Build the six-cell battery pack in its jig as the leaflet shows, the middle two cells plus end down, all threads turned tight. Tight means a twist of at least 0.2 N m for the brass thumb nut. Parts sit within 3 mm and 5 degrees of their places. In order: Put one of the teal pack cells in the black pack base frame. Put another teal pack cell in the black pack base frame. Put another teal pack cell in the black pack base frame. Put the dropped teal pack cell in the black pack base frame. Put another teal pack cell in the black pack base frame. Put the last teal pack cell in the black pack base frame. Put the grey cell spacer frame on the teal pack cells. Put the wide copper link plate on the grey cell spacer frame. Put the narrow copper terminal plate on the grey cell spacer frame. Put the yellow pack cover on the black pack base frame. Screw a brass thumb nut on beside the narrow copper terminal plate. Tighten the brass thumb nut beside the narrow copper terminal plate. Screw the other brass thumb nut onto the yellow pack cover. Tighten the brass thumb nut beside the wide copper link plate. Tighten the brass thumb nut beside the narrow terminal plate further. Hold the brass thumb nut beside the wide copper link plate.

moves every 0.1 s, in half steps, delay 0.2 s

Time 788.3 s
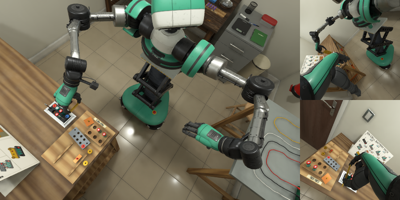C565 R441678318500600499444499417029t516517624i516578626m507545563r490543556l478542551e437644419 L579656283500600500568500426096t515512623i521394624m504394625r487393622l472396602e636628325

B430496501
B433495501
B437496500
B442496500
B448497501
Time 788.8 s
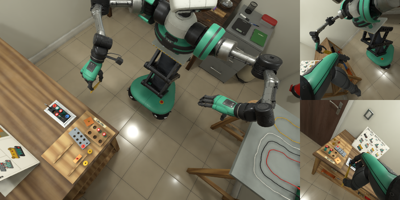C565 R462678348500600499445499417029t516517624i516578626m507545563r490543556l478542551e458644449 L600656314500600500568500427096t515512623i521394624m504394625r487393622l472396602e657628355

B455497501
B463498500
B472498500
B481499500
B490499500
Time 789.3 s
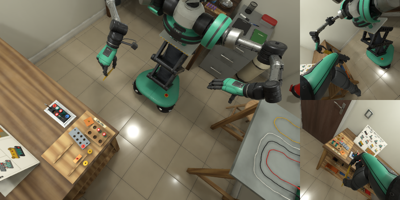C565 R476677369499600498445498417029t516517624i516578626m507545563r490543556l478542551e472644471 L614656334500600500568500427096t515512623i521394624m504394625r487393622l472396602e672628377

hold
hold
hold
hold
hold
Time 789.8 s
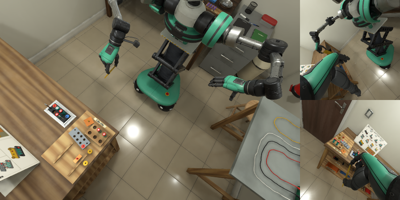C565 R477678371500600499445499417029t516517624i516578626m507545563r490543556l478542551e475644475 L615656336500600500568500427096t515512623i521394624m504394625r487393622l472396602e675628382

L502500502
R500508500 L500506500
R498518498e496522497 L498516498e501524496
R498530498e493538495 L498528498e499540492
R498540500e491550494 L498538498e500554490
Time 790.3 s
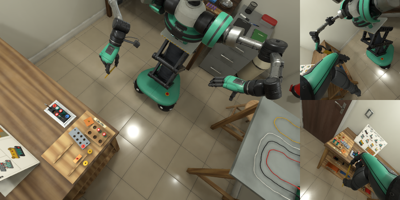C565 R478679371500600499445499417029t516517624i516578626m507545563r490543556l478542551e474646475 L615658337500600500568500427096t515512623i521394624m504394625r487393622l472396602e675629381

R498542500e488550496 L498540498500500500500e502556490
R500552500502500498500e489554494 L500552500e502562490
R500554500e487558494 L500554500e502566490
R500550500e487560494 L500550500502500498500e500568490
R500548500e486558496 L500546500e500566490
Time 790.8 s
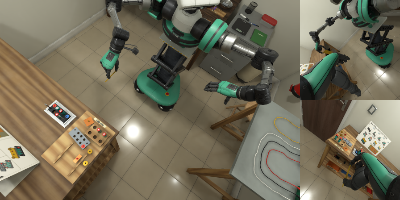C565 R477691371500600500445500417029t516517624i516578626m507545563r490543556l478542551e472657474 L615669336500600500568500427096t515512623i521394624m504394625r487393622l472396602e675641379

R500542500e487552494 L500542500e500562490
R500540500e487552494 L500542500e499562492
R500542500e487556494 L500544500e498566489
R500548500e487558494 L500546500e500568490
R500540500e487550494 L500538500e498560489
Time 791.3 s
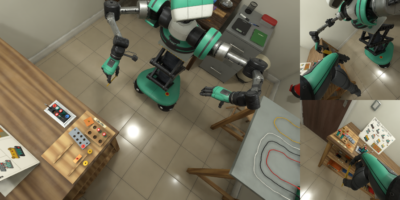C565 R477704371500600500445500417029t516517624i516578626m507545563r490543556l478542551e469671472 L615681336501600501568500427096t515512623i521394624m504394625r487393622l472396602e675659377

R500540500e487552492 L500540500e498560489
R500540500e487552492 L500540500e496562489
R500540500e487552492 L500540500e496564489
R500538500e487552492 L500538500e494564489
R500540500e485554490 L500540500e494566487
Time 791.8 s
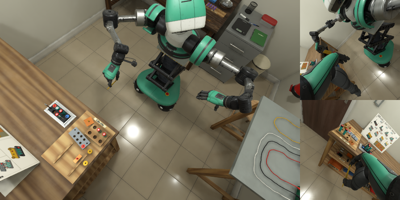C565 R477716370500600500445500417029t516517624i516578626m507545563r490543556l478542551e464688470 L614693336501600501568500427096t515512623i521394624m504394625r487393622l472396602e674679373

R500542500e485558490 L500542500e494564489
R500542502e485560490 L500544502e495558491
R500538500e485556490 L500540502e497548495
R502542502e486558488 L500542502e498546498
R502540502e486558488 L500540502e498544498
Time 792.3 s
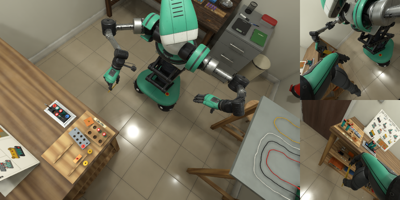C565 R477727370500600500445500417029t516517624i516578626m507545563r490543556l478542551e461703468 L614704336501600501568500427096t515512623i521394624m504394625r487393622l472396602e673695371

R500536500e486556488 L500536500e498542500
R500536500e486556486 L502538502e498542502
R502536502e484560485 L504538503e499542504
R502530502e484558483 L504532503498500500500e497536506
R502518502e488548484 L503520505e497526508
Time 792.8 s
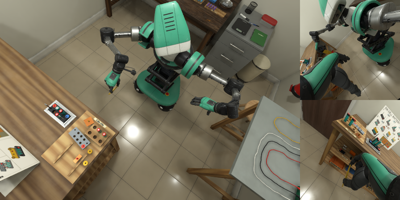C565 R477737371500600500445500417029t516517624i516578626m507545563r490543556l478542551e458715465 L614714336501600501568500427096t515512623i521394624m504394625r487393622l472396602e673704371

R502506502500500502500e494530489 L503510507500500502500e499514506
R504494503498500502500 L503500505500500502500
hold
hold
hold
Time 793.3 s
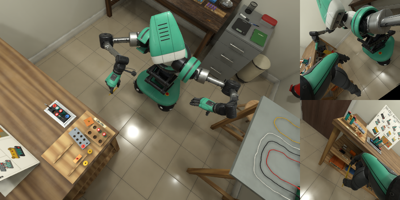C565 R478738371500600498445498417029t516517624i516578626m507545563r490543556l478542551e455725462 L615717337499600500568500427096t515512623i521394624m504394625r487393622l472396602e673710372

hold
R486516500499506494500
R474532500498514488500
R462548500499520482500
R456556499499524480500
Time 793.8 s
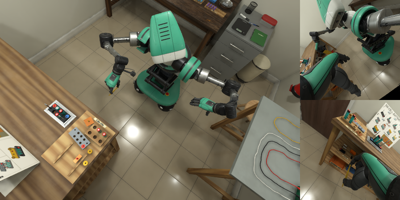C565 R476741371502600498442500418029t516517624i516578626m507545563r490543556l478542551e455726463 L615718337500600500568500427096t515512623i521394624m504394625r487393622l472396602e673710372

R451564502497526479500t503526494i502473493
R450568506497528479500
R450568510498530477500
R451570512498532477500
R453568513499532482500
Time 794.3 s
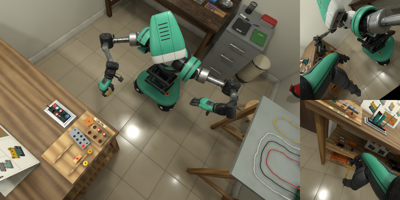C565 R465757371520598494426511434029t517517624i515577626m507545563r490543556l478542551e454733469 L615718337500600500568500427096t515512623i521394624m504394625r487393622l472396602e673710372

R457568515499530484500
R459568518499530482500
R460572520499532482500
R462574522499534482500
R464574525499534484500t500526494
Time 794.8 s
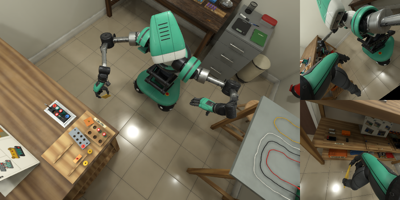C565 R453777375535592484413527459029t517517624i515577625m507545563r490543556l478542551e454741478 L615718337500600500568500427096t515512623i521394624m504394625r487393622l472396602e673710372

R468572525500532486500
R470570524500532486500
R474572526500532486500
R477574529499532484500
R481576529499532484500
